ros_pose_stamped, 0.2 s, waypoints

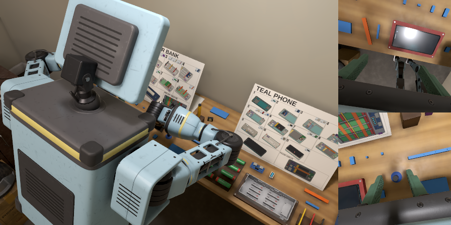R 431 -22 66, 42 0 -91, 1 -100 0, 50. L 354 239 156, 0 0 -100, 0 -100 0, 110. Base. Camera -215 -507 1075, 53 40 -75, 59 -81 -1
right_pose: {position: {x: 0.4309, y: -0.0224, z: 0.0660}, orientation: {x: -0.976, y: -0.004, z: -0.216, w: 0.001}}
right_gripper: {position: 0.0502}
left_pose: {position: {x: 0.3541, y: 0.2392, z: 0.1561}, orientation: {x: 1.000, y: 0.001, z: -0.001, w: 0.002}}
left_gripper: {position: 0.1100}
base: {forward: 0.0000, left: 0.0000, turn_left: 0.000}

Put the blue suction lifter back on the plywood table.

right_pose: {position: {x: 0.4316, y: -0.0217, z: 0.0530}, orientation: {x: -0.976, y: -0.004, z: -0.216, w: 0.001}}
left_pose: {position: {x: 0.3542, y: 0.2391, z: 0.1560}, orientation: {x: 1.000, y: 0.001, z: -0.001, w: 0.002}}
base: {forward: 0.0000, left: 0.0001, turn_left: 0.000}
